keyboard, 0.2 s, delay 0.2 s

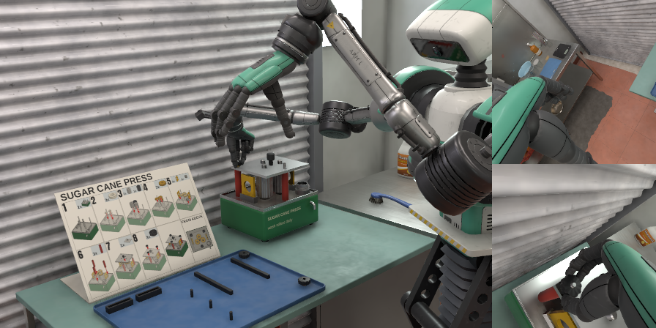R -49 511 1897, -1 100 0, 34 0 94, 25, tips 14 28 124, 24 68 125, 5 68 125, -10 42 56, -22 41 51. L 6 213 962, 0 100 0, 98 0 19, 96, tips 15 12 123, 21 -106 124, 4 -106 125, -13 -107 122, -28 -104 102. Base. Camera 739, -1 26 96, 100 4 0

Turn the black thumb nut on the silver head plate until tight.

R> d1 w1 q22 z6 thumb 0 -2 0 index 0 1 0 middle 0 1 0
